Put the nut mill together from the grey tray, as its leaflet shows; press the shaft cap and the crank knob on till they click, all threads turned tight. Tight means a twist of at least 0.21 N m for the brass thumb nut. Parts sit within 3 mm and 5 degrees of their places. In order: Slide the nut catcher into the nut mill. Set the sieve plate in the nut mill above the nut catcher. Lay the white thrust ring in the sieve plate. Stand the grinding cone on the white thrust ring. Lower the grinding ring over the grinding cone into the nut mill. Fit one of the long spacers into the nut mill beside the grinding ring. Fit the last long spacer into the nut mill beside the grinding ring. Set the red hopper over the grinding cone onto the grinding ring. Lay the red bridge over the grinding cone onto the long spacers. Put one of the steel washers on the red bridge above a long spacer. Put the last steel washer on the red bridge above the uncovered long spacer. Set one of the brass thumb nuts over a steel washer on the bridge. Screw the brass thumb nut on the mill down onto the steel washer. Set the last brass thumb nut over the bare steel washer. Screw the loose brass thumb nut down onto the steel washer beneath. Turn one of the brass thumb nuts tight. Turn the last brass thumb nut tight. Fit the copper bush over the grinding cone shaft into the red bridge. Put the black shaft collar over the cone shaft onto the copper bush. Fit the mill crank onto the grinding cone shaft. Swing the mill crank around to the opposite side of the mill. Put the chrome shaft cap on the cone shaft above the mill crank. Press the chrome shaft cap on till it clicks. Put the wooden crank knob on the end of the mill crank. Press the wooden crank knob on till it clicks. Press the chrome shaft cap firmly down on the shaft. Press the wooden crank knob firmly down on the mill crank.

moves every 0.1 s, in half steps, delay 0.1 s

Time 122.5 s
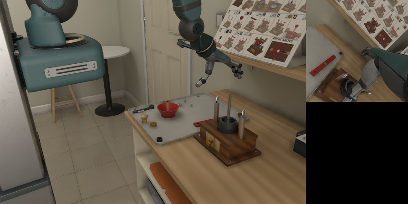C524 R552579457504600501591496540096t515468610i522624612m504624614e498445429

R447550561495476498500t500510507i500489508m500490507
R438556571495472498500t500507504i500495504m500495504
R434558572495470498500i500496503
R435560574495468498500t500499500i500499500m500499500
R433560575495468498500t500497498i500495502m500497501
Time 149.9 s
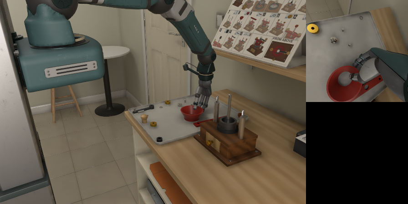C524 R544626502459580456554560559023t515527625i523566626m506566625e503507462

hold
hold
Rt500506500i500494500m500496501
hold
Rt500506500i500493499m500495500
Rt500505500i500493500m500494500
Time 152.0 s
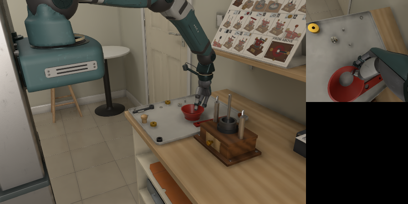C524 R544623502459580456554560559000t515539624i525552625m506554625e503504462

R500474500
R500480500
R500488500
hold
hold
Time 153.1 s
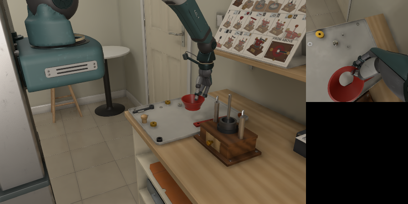C524 R544608502459580456555560558000t515539624i525552625m506554625e503490461

R514418468498512501500
R520424455498516501500
R524434443498522501500
R529444432499526503500
R531454425499528503500
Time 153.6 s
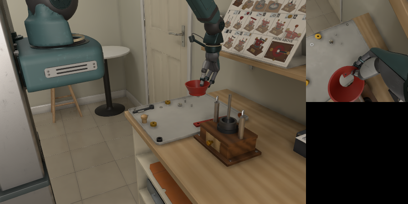C524 R549590490452580464564560548000t515539624i523553626m506554625e504472452

R534460422499530503500
R534462422499530503500
R532462423499530503500
R532460423498530501500
R532460423500530500500
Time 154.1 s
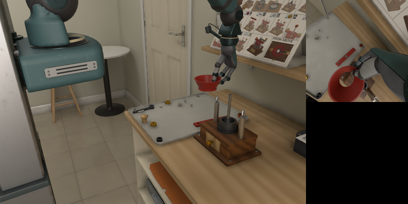C524 R557579470443579477574561529000t515539624i523553626m506554625e507463439

R534460422498530501500
R533462420499530503500
R533464420499530503500
R532466421498530501500
R532478421498530501500
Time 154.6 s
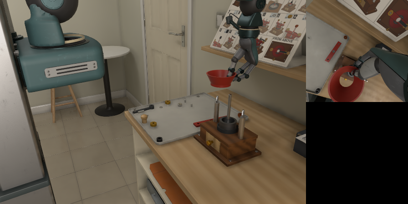C524 R566570450438579494578562507000t515539624i523553626m506554625e509457426

R529498426498528501500i497486493m500490495
R520536455498518501500
R507570485
R500590500500500500500
R499592503
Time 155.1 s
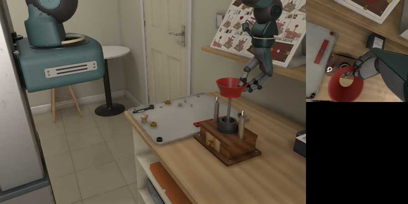C524 R570583440438578502578562496000t515539624i523552625m507554625e514464421

R500586500
R500578500
R500558500
R498540501
R500518500
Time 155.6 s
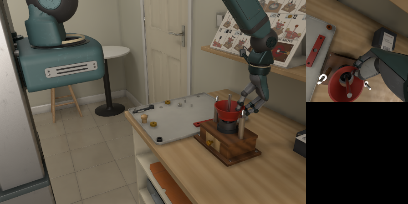C524 R570599440438578502578562497000t515539624i523552625m507554625e519476423

R500506500
hold
hold
hold
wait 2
R501502502
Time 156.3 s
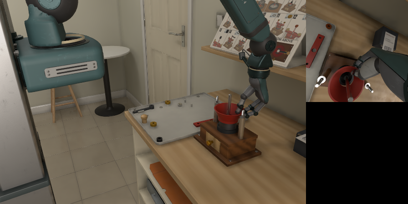C524 R570600440438578502578562497000t515539624i523552625m507554625e520477423

R501506504
R501510504
R501510502
R500506500
hold
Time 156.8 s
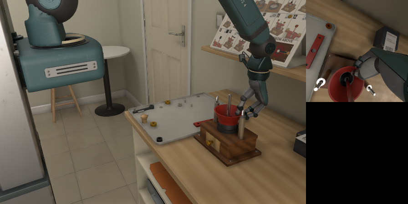C524 R570602441438578502578562497000t515539624i523552625m507554625e520479423

hold
R500504500
R500506500
hold
hold
hold
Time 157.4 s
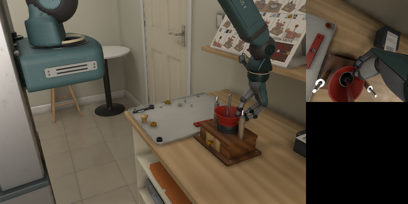C524 R570603441438578502578562497000t515539624i523552625m507554625e520480423

R500500500t503513495i499493497m499495497
Rt500499500i500499500m500499500
Rt500498500i500502500m500502500
Rt500496500i499504500m500504500
Rt500492500i500511501m500510500
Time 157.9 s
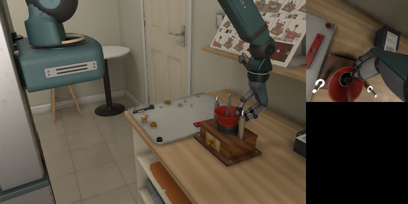C524 R570603441438578502578562497004t515536624i523555625m506556625e520480423

Rt500491500i500511500
Rt500495500i500507500
hold
hold
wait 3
R511480500
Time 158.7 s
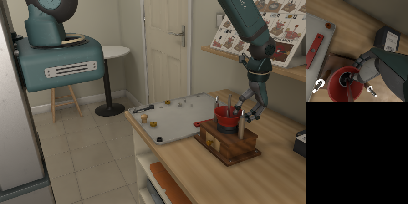C524 R570603441438578502578562497021t515529624i523564626m506565625e520480423

R522460501t500495500i501506500m500506500
R518454515502492493500t500491500i501510500m500510500
R508460533504484486500i500509500
R493468551505478479500
R483478561505474477500
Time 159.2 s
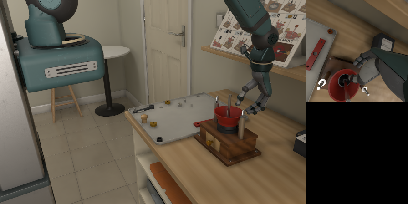C524 R573593447445584498583555506038t515520624i524574626m507574625e517472426

R478484565506472475500
R478484565506472475500
R478484565506472475500
R478484565506472475500
R477486561507474476500
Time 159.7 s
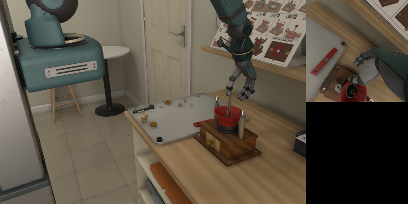C524 R569589463467594491589534531039t515520624i524574626m507574625e510462433

R479488556505476479500
R486492543505482483500
R491494529504488488500
R495498515502494493500
hold
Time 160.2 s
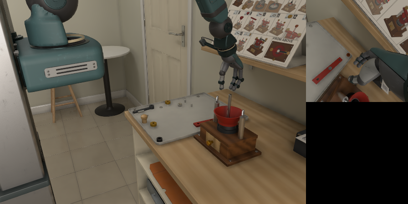C524 R566587472482598491587520544039t515520624i524574626m507575625e506459438

R499500503
hold
hold
Rt515505501i501510500m500505501
Rt541526493i502532495m500521503
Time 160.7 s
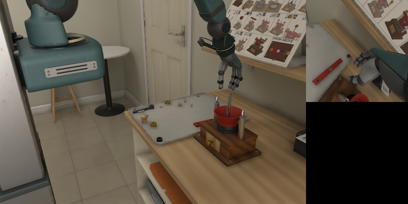C524 R566587473482598491587520544040t518520625i524576626m507575625e505459438

Rt552548477i503554484m499554495
Rt537563461i502552477m498568479
Rt502563454i501536477m498552476
Rt487541470
Rt490516488i500504496m499504496
